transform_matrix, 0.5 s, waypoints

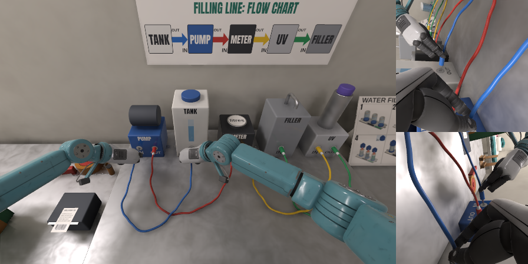R 592 26 66, 60 -1 -80, 1 100 0, 0, tips 14 37 125, 16 57 126, 7 44 66. L 591 241 66, 60 4 -80, -6 100 0, 0, tips 14 -36 126, 16 -54 126, 6 -44 66. Base. Head 0 41. Camera 137 0 600, 75 0 -66, 0 -100 0
right matrix: -0.801 0.013 0.598 0.592 0.012 1.000 -0.006 0.026 -0.598 0.002 -0.801 0.066; gripper: 0.000; thumb: 0.014 0.037 0.125; index: 0.016 0.057 0.126; middle: 0.007 0.044 0.066
left matrix: -0.795 -0.063 0.604 0.591 -0.047 0.998 0.042 0.241 -0.605 0.005 -0.796 0.066; gripper: 0.000; thumb: 0.014 -0.036 0.126; index: 0.016 -0.054 0.126; middle: 0.006 -0.044 0.066
base: 0.000 0.000 0.000
head: 0.000 0.716

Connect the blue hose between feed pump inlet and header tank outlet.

right matrix: -0.801 0.014 0.598 0.602 0.012 1.000 -0.007 0.025 -0.599 0.002 -0.801 0.066; thumb: 0.016 0.050 0.121; index: 0.018 0.045 0.122
left matrix: -0.795 -0.063 0.604 0.602 -0.047 0.998 0.043 0.241 -0.605 0.006 -0.796 0.066; thumb: 0.016 -0.052 0.121; index: 0.018 -0.041 0.122; middle: 0.006 -0.044 0.065
